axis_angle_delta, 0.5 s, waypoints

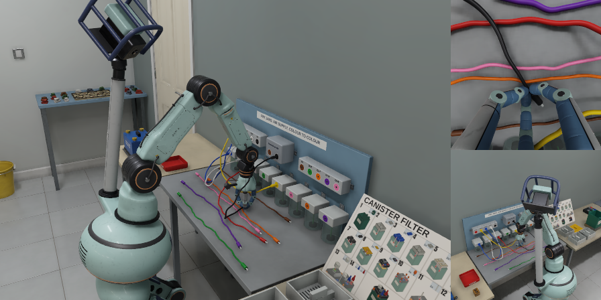R 414 -1 15, -1 1 -100, 59 81 0, 1, tips 0 -3 146, 11 9 145, -6 4 145. Base. Camera -397 -1257 871, 46 81 -37, 87 -49 0

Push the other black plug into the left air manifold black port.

position: -3.4 -1.3 1.3; gripper: 2.2; thumb: 0.0 2.2 -1.5; index: -2.5 -1.7 -1.9; middle: 2.6 -1.6 -2.1
base: 0.0 0.0 0.0
